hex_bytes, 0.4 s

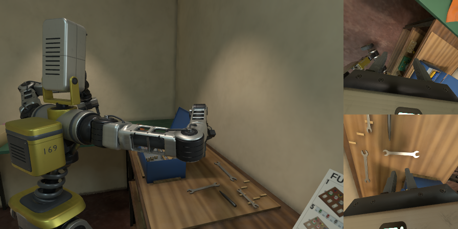R 139 375 837, 8 100 5, -77 9 -63, 24. L -472 295 1154, 13 97 22, 85 -22 48, 70. Base. Camera 549, 0 22 98, 100 -2 0

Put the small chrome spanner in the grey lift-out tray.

BBB6209E274789AA05C8B8008008008008008005D6800800800
